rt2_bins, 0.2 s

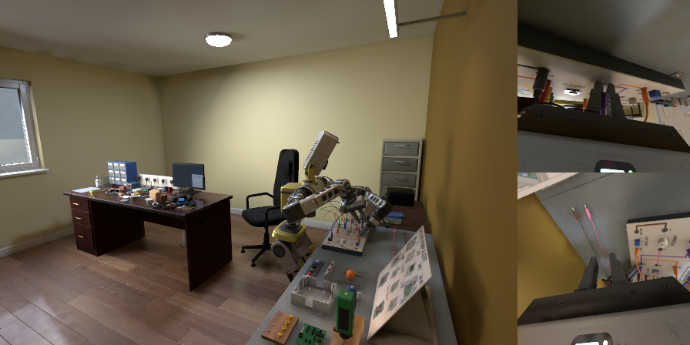R 374 -224 211, 43 29 -85, -90 10 -42, 22. L 349 8 47, -57 -27 -78, 24 -96 16, 11. Base. Camera 503 -1554 671, -46 87 -17, 89 46 -2

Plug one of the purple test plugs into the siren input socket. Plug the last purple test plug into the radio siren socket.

0 128 128 128 128 128 128 205 128 128 128 128 128 128 255 128 128 128
